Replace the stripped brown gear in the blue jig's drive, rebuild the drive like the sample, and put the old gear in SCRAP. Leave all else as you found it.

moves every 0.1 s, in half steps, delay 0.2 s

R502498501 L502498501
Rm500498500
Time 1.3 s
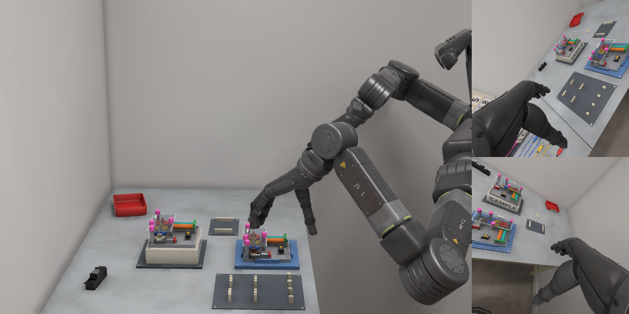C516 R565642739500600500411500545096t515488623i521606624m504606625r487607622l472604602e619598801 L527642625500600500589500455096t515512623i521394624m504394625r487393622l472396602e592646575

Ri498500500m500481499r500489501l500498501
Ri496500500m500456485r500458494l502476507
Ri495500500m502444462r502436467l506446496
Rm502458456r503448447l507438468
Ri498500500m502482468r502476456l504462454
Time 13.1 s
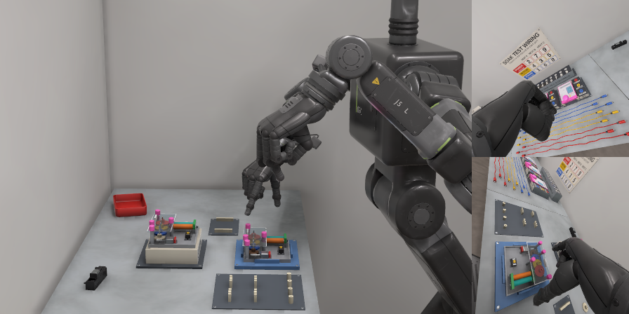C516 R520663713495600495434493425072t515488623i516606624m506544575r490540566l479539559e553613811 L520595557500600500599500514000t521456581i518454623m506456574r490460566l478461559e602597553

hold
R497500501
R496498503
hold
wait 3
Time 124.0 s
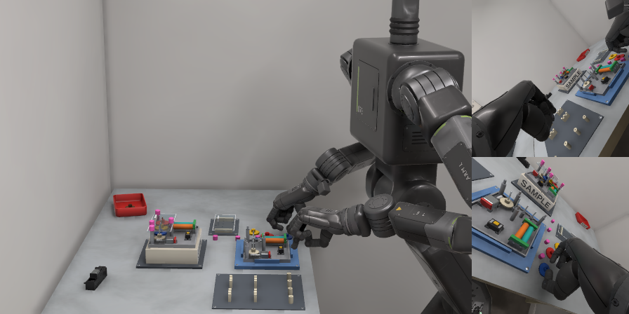C516 R536688734494599509401493513006t518531606i518562608m507544575r490540566l479539560e610639791 L536666655445582517570556456000t521456580i517452625m506456574r490460566l478461559e622627572

hold
R497510501
R497518501
R499520502
R498514499t500503500i500497500
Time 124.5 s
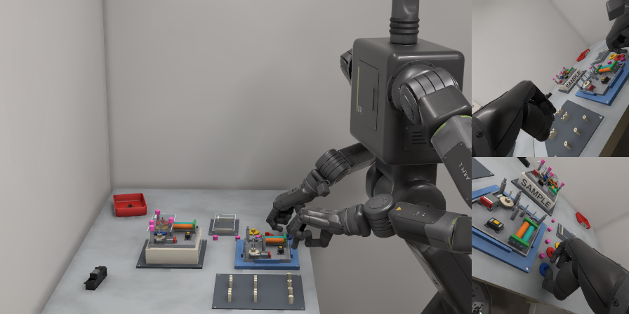C516 R536689734494599509401493513006t518532606i518562608m507544575r490540566l478539560e609639791 L536666655445582517570556456000t521456580i517452625m506456574r490460566l478461559e622627572

Rt500505500i500495500
R497504501
Ri501495500
Ri501495500
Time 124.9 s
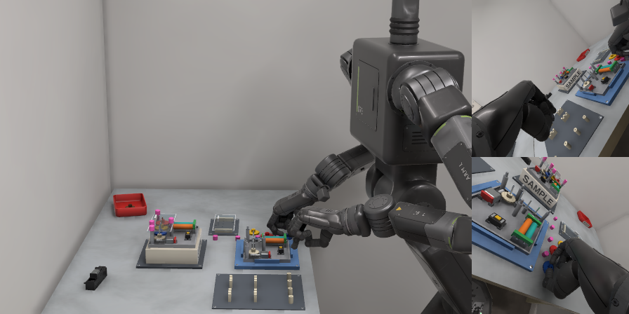C516 R536692734494599509401493513001t518535606i518559608m507544575r490540566l478539560e610639790 L536666655445582517570556456000t521456580i517452625m506456574r490460566l478461559e622627572

Rt500497500i500499500
Rt500500498i500498498m500500498r500500499l501500499
R500496500t501503497i501497497m500500497r500500497l501500497
R498490499t501506497i501495497
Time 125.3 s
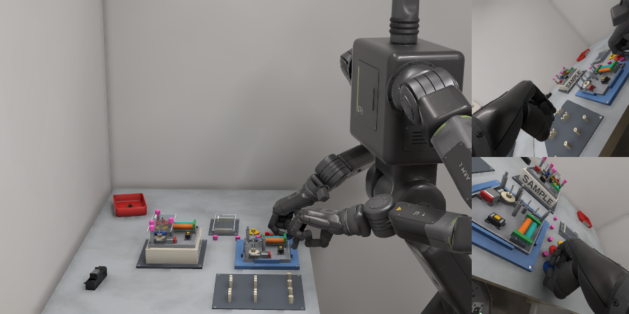C516 R536692734494599509401493513000t518535606i519556608m507544575r490540566l478539560e610639790 L536666655445582517570556456000t521456580i517452625m506456574r490460566l478461559e622627572

R498482499t500503499i500498499m500500497r500500497l501500497
R497478501t500504499i500496499m500500497r500500497l501500497
R497472501t500502500i500498500m500500497r500500497
R498470499m500500497r500500497l500500498e495500504
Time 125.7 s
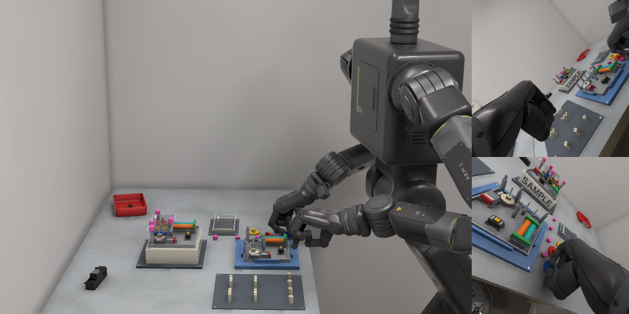C516 R536690734494599509401493513000t518536605i519555607m507544571r490540563l479539557e610639790 L536666655445582517570556456000t521456580i517452625m506456574r490460566l478461559e622627572

R498480499m500500497r500501498l500501498e495500504
Rt500503499i500497499m500500497
Rr500501499l500501499
Rt501504498r499501499l500501499
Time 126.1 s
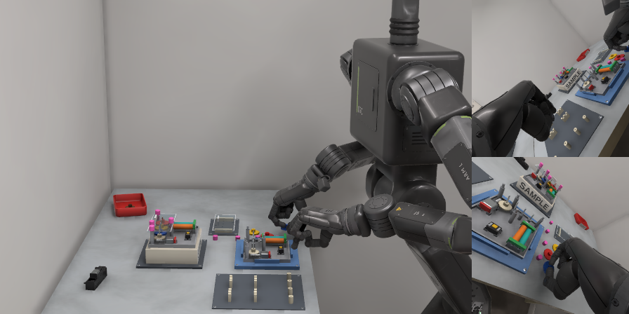C516 R536685734494599509401493513000t518536606i519555608m507544567r490540560l479540554e609639791 L536666655445582517570556456000t521456580i517452625m506456574r490460566l478461559e622627571

Ri501496498
R496488498502502501500m500500499r500501499
R493470492503504499500r500501499
R479452471503508499500t500505498l500500499
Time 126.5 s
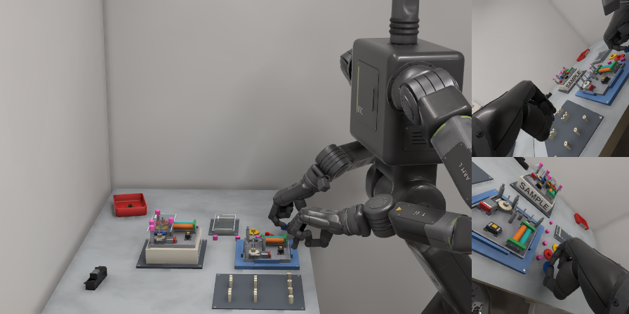C516 R536685734494599509401493513000t518536606i519555608m507544566r490541559l479541553e609639791 L536666655445582517570556456000t521456580i517452625m506456574r490460566l478461559e622627571

R459446445501510498500m500501499r500501499
R443452420503512499500r500501499
R434466406503512499500t500503499i500497498e420572360
R432480401503512499500t501503499m500500501l500500501e416554363
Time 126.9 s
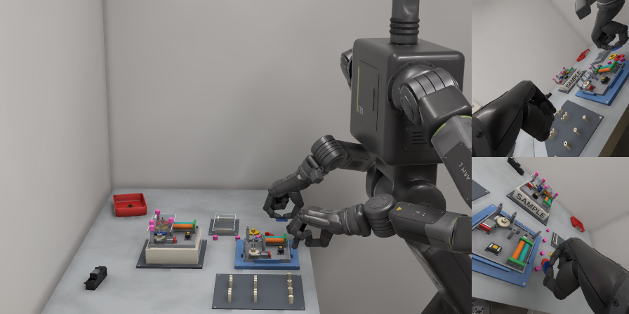C516 R531676727495599511402493518000t518536606i519555608m507545564r490542558l478541552e606647781 L536666655445582517570556456000t521456580i517452625m506456574r490460566l478461559e622627571

R432494403503512499500t501504498r500499501e421534375
R441506415503510499500
R456518438500508500500i501496498
R474522464500506500500t501505498i501495497m500500499r500500499l501500499
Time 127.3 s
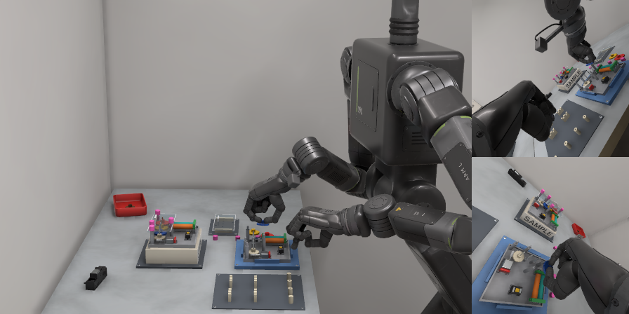C516 R518673707497599514404493527000t518536606i519555608m507545565r490542558l478541553e590659754 L536666655445582517570556456000t521456580i517452625m506456574r490460566l478461559e622627571

R487518486t501504498i501496498
R495510497t500503499m500499500l501500500
Rr500500501
Rm500500501
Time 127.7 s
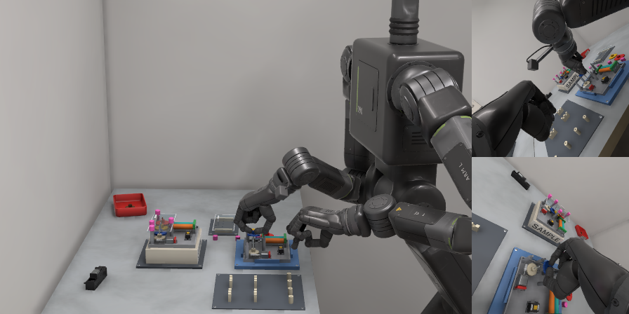C516 R513677700497599514405493530000t518536606i519555608m507545564r490542557l479541552e584659743 L536666655445582517570556456000t521456580i517452625m506456574r490460566l478461559e622627572

Ri500497498l500500501
hold
hold
R498502504
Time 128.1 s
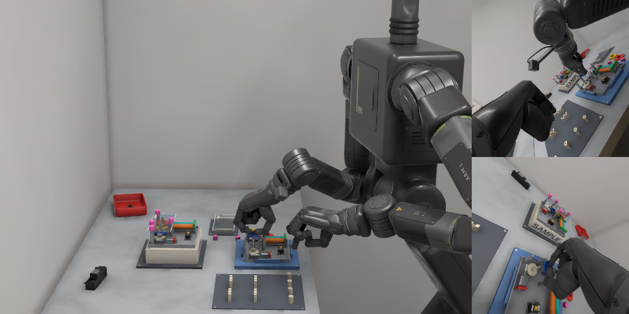C516 R513677700497599514405493530000t518536606i519555608m507544565r490542558l479541553e584659744 L536666655445582517570556456000t521456580i517452625m506456574r490460566l478461559e622627572

R498504504
hold
R499504502
R499506502
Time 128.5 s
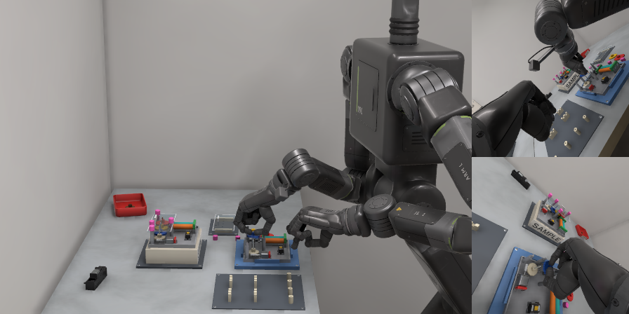C516 R513678701497599514405493530000t518536606i519555608m507544565r490542558l478541553e585659744 L536666655445582517570556456000t521456580i517452625m506456574r490460566l478461559e622627572

R499508502
R497508501
R497510501
R499512502
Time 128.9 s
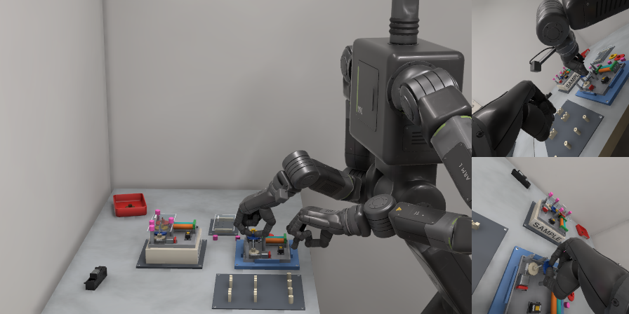C516 R513679701497599514405493530000t518536606i519555608m507544565r490542558l478541553e585659744 L536666655445582517570556456000t521456580i517452625m506456574r490460566l478461559e622627572

R499512502
R497512501
R497512501
R499512502
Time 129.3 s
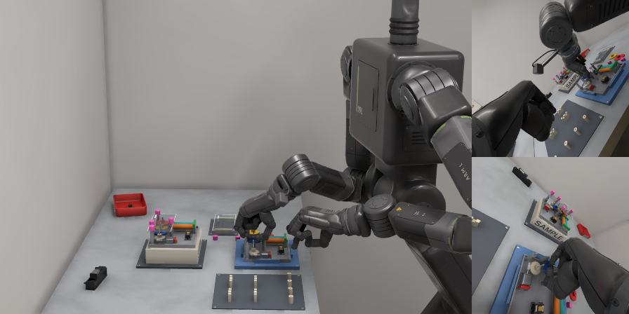C516 R513681701497599514405493530000t518536606i519555608m507544565r490542558l478541553e586659745 L536666655445582517570556456000t521456580i517452625m506456574r490460566l478461559e622627572

R499512502
R497512501
R497510501t500502499i500498499
R497508501t500501500i500499500
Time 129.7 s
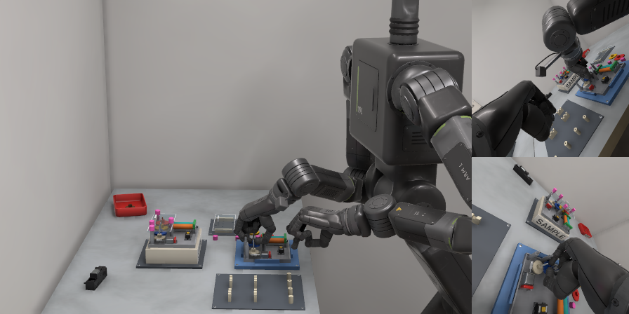C516 R513684701497599514405493530000t518536606i519555608m507544565r490542558l478541553e586659745 L536666655445582517570556456000t521456580i517452625m506456574r490460566l478461559e622627572

Rt500499500i500501500
Rt500498500i500502500
Rt500497500i500503500
R499500502t500497500i499503500
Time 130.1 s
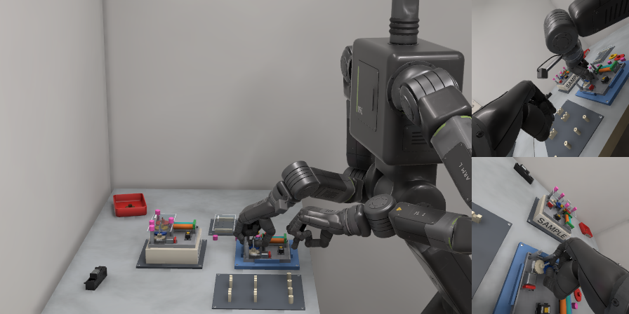C516 R513685701497599514405493530000t517535607i519556608m507545565r490542558l478541553e587659746 L536666655445582517570556456000t521456580i517452625m506456574r490460566l478461559e622627572

Rt500497500i499504500
Ri499504500m500500501r500500501l500500501
R497498501t500499500m500499505r500499504l500498503
R497494501m500500506r500499505
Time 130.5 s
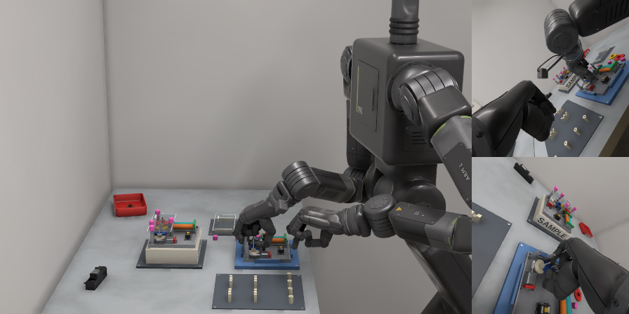C516 R513685701497599514405493530005t517532606i518560608m507545565r490542559l478541553e587659746 L536666655445582517570556456000t521456580i517452625m506456574r490460566l478461559e622627572

R497488501m499500506l501499503
R499482502m499500504r500499503l501499502
R499476502r500500502l500500502
R497468501m500500502r500500502l500500502e488500496
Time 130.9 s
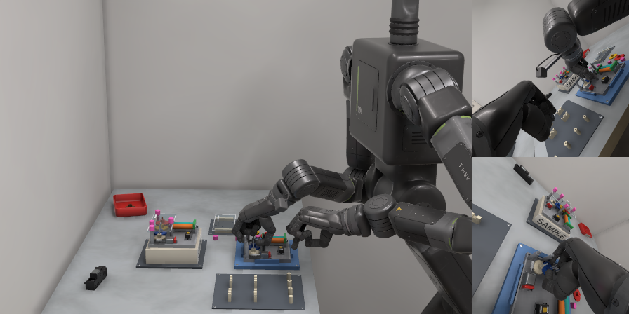C516 R513684701497599514405493530006t517532606i518562608m506544572r490541563l479539557e587659745 L536666655445582517570556456000t521456580i517452625m506456574r490460566l478461559e622627572

R497464510498498499500e488500505
R497468535497492501500m500500501l500500501e497500535
R500478568496484500500r500499501e513494575
R502490598493474501500e526482622
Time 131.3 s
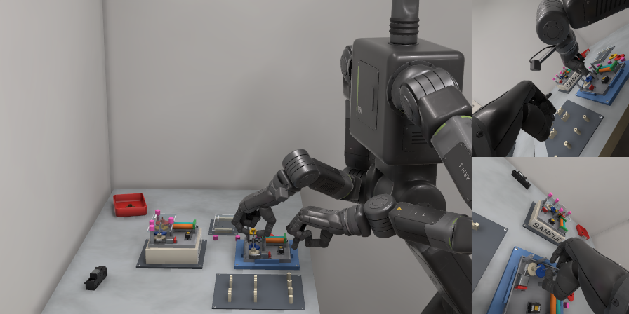C516 R513677702497599513404493529006t517532606i518562608m506544574r490541566l479539559e585659745 L536666655445582517570556456000t521456580i517452625m506456574r490460566l478461559e622627572

R500500615491468500500
R500512624491464500500
R500522620488464501500
R501538605488464501500
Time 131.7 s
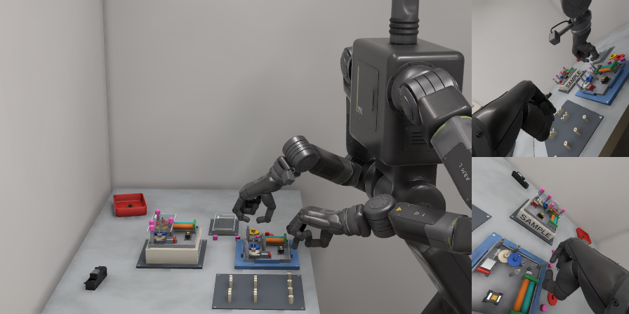C516 R514676721495600508401494511006t517532606i518562608m506543574r490540566l478539559e589656766 L536666655445582517570556456000t521456580i517452625m506456574r490460566l478461559e622627572

R501550589490466502500
R500550556493472501500
R498540529493480501500
R498522508496490500500
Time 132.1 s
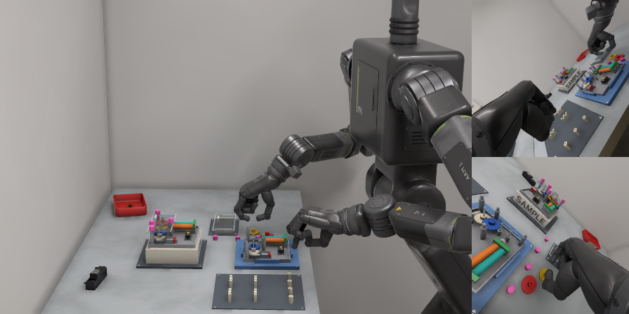C516 R514684740493600500401493488006t517532606i518562608m506543574r490540566l478539559e597638797 L536666655445582517570556456000t521456580i517452625m506456574r490460566l478461559e622627571

hold
R498500499
hold
hold
hold
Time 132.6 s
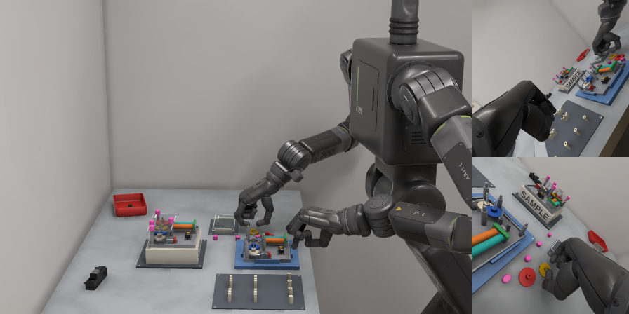C516 R514688742494600497402493481006t517532606i518562608m506543574r490540566l478539559e597632803 L536666655445582517570556456000t521456580i517452625m506456574r490460566l478461559e622627571

R498500499
R499500497
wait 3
R498510499
R497520501
R497520501
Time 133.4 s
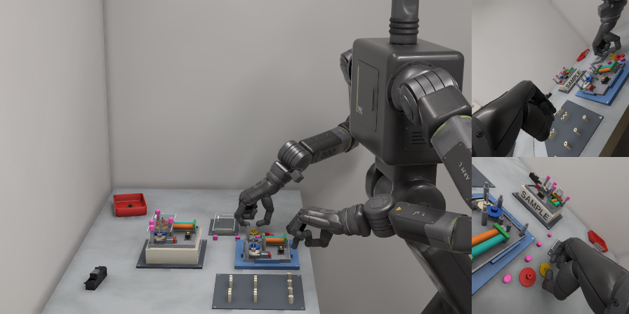C516 R514688742493600497402493481006t517532606i518562608m506543574r490540566l478539559e597632803 L536666655445582517570556456000t521456580i517452625m506456574r490460566l478461559e622627571

R497512501t500503500i500496499
R498508499t500505500i501494499
hold
Ri501495500
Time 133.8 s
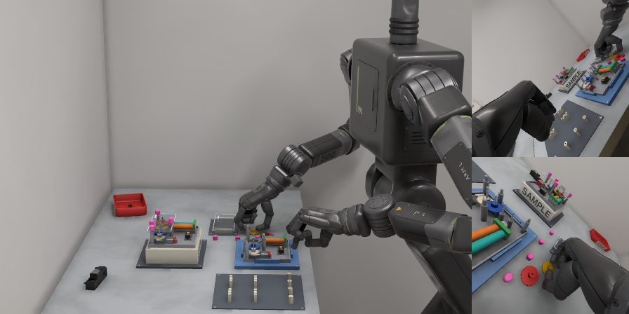C516 R514692742494600497402493481006t517532606i518562608m506543574r490540566l478539559e597633802 L536666655445582517570556456000t521456580i517452625m506456574r490460566l478461559e622627571

Ri500498500
Rt500498499i500499499
Rt501500498i501497497m500500498r500501498l501501499
R498496499t501504497i501495496m500500497r500500497l501501497
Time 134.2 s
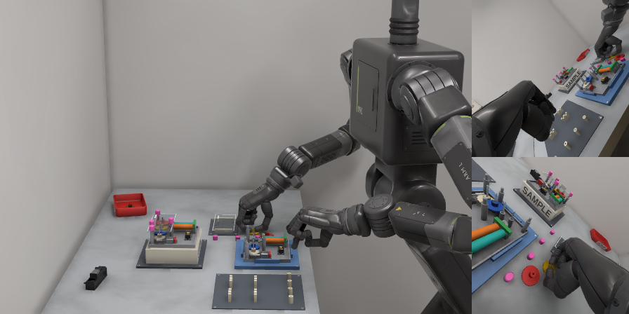C516 R514692742493600497402493481000t517536606i519557608m506543574r490540566l478539559e598633802 L536666655445582517570556456000t521456580i517452625m506456574r490460566l478461559e622627571

R498492499t501504498i501496498m500500497
R498484499m500500497r500500497
R499478502i500496499m500500497r500500497l500500498e493486514
R497472501t500504499m500500497l500500498
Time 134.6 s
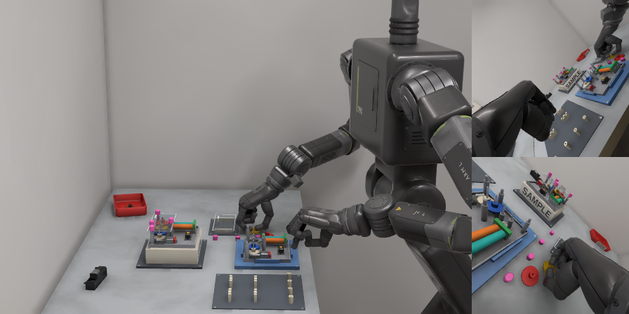C516 R514691742493600497402493481000t518536605i519555607m506544571r490540564l479540556e597633802 L536666655445582517570556456000t521456580i517452625m506456574r490460566l478461559e622627571

R498470499m500500497r500500497l500500498
R498478499t500505498i501495498m500500497r500500497l500501498
Rm500500497l500501498
Rm500500497r500501497l500501498
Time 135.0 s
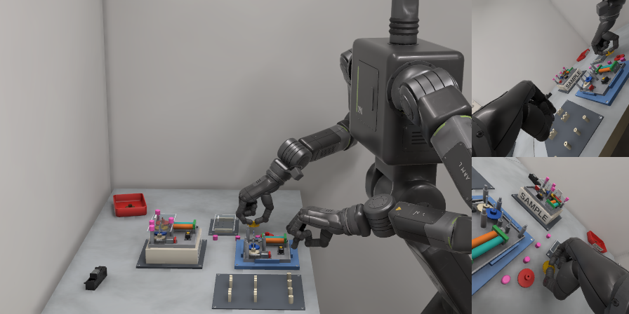C516 R514686742493600497402493481000t518536606i519555607m506544567r491540560l479540554e596631804 L536666655445582517570556456000t521456580i517452625m506456574r490460566l478461559e622627571

Rt501506498l500501498
Rm500501498
R497490496r499501499
R498474490
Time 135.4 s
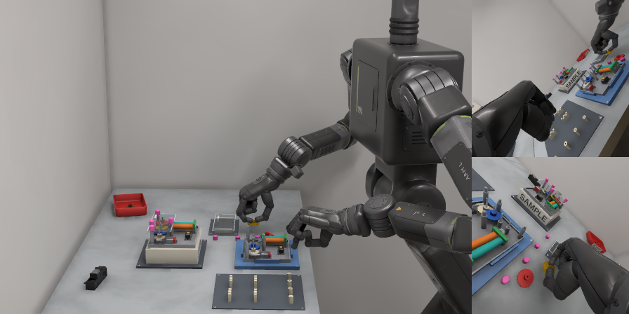C516 R514685742494600497402493481000t518536606i519555608m506544564r491541557l478541552e596630805 L536666655445582517570556456000t521456580i517452625m506456574r490460566l478461559e622627571

R496456469503498499500
R496450439r500502499
R495454411503500499500
R497466394
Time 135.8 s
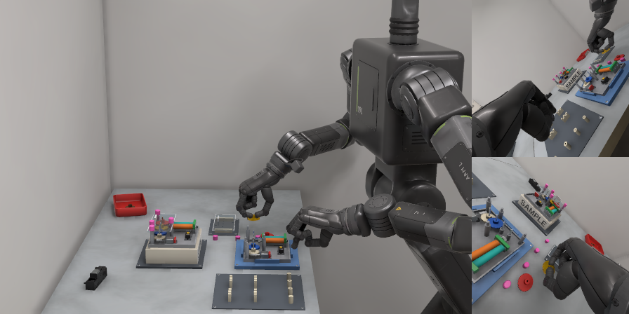C516 R514680738494600498402493481000t518536606i519555608m506545563r490542557l478542551e594631804 L536666655445582517570556456000t521456580i517452625m506456574r490460566l478461559e622627571

R496480387503500499500
R497494390i501494497
R497506408503500499500t500507496i501493496
R497516433
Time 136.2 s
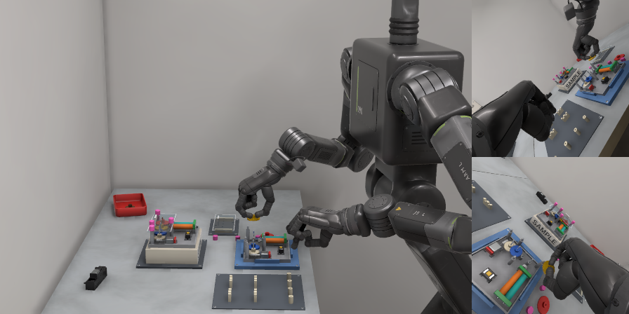C516 R513674718494600499402494481000t518536606i519555608m506545563r490543556l478542551e586647787 L536666655445582517570556456000t521456580i517452625m506456574r490460566l478461559e622627572

R496518460
R498516483t501505498i501495498
R499510497t501503499i501496499
Rm500500501r500499501l500500501
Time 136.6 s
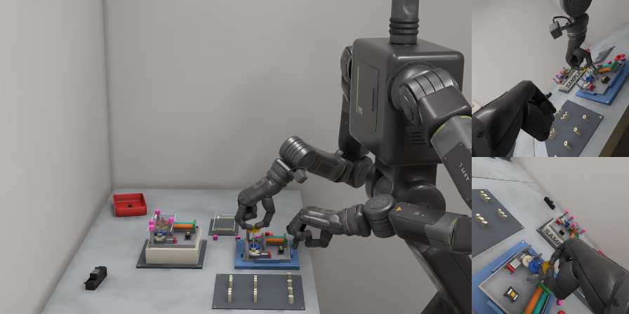C516 R513677705494600500402494481000t517536606i519555608m506545563r490543556l478542551e583654772 L536666655445582517570556456000t521456580i517452625m506456574r490460566l478461559e622627572

Rm500500502r500499502
Ri500497498l501499502
hold
Rt500504498
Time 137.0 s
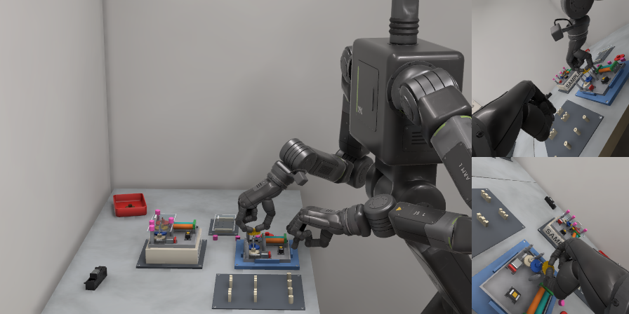C516 R513678705494600500402494481000t518536607i519554609m506545564r490542557l478542552e583654772 L536666655445582517570556456000t521456580i517452625m506456574r490460566l478461559e622627572

Ri501496498
Rl500501499
Ri501496497
Rm500500499r500500499
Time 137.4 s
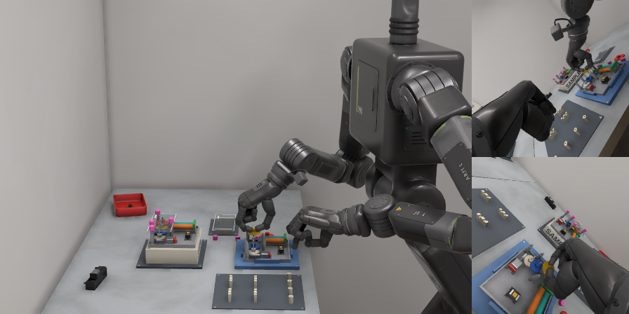C516 R513678705494600500402494481000t517536606i519555608m506545565r490542558l479541553e583654772 L536666655445582517570556456000t521456580i517452625m506456574r490460566l478461559e622627572

Rt501505498
R498498504502500501500
Rm500500499r500501499l500500499
R497500501i501495497
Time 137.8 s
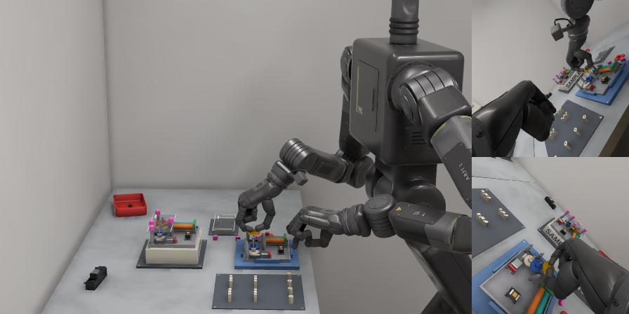C516 R513678705494600500402494481000t517536606i519555608m506545564r490542557l478542552e583654772 L536666655445582517570556456000t521456580i517452625m506456574r490460566l478461559e622627571

R497502501
R497502501
R497502501r499500499
R497504501
